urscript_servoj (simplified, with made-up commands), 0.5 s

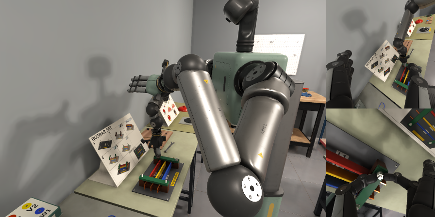R joints 74 45 -114 106 -61 -23 -138, 410 -256 901, 1 -6 -100, 28 -96 6, 11, tips 0 -16 129, 23 96 134, 0 13 130, -23 96 135. L joints 42 49 -11 144 -69 0 163, 434 47 1381, 37 -85 -37, -88 -21 -42, 126, tips 0 76 145, 23 -74 147, 0 -74 147, -23 -74 147. Torso joints 930. Base. Camera 395 782 1548, -2 -95 -31, -100 2 1
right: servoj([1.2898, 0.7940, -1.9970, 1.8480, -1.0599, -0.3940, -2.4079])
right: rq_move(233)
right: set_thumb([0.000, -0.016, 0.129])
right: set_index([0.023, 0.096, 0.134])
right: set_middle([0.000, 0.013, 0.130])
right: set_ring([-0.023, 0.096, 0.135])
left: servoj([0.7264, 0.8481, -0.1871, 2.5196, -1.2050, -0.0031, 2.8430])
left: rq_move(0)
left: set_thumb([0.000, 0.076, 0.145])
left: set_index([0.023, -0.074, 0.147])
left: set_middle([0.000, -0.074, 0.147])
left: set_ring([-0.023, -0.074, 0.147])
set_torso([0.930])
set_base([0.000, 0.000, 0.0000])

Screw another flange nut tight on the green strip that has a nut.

right: servoj([1.2098, 0.8008, -1.8710, 1.7978, -1.1473, -0.3577, -1.5715])
right: rq_move(255)
right: set_thumb([0.000, -0.009, 0.125])
right: set_index([0.023, 0.083, 0.143])
right: set_middle([0.000, 0.002, 0.124])
right: set_ring([-0.023, 0.086, 0.141])
left: servoj([0.7193, 0.8487, -0.1860, 2.5217, -1.2027, -0.0056, 2.8389])
set_torso([0.932])
set_base([0.000, 0.000, 0.0002])
